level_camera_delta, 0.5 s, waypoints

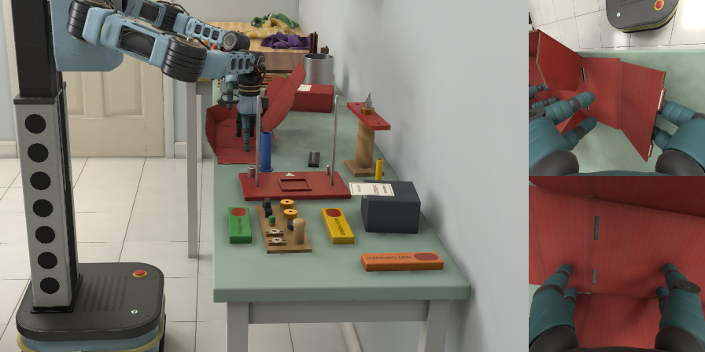R -28 631 1976, 1 100 0, -21 0 98, 112, tips 19 -67 130, 19 68 131, -19 66 131, -19 -67 131. L -75 618 2223, 2 90 -44, -5 44 90, 53, tips 18 35 117, 19 -34 118, -19 -35 118, -19 34 118. Base. Camera 644, 1 35 94, 100 -2 0

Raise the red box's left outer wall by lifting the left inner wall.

R499515499500499501492t500505503i500492503m500500501r500506503 L506441429508499500501t500501500i500499500m500499500r500501500 B500500500
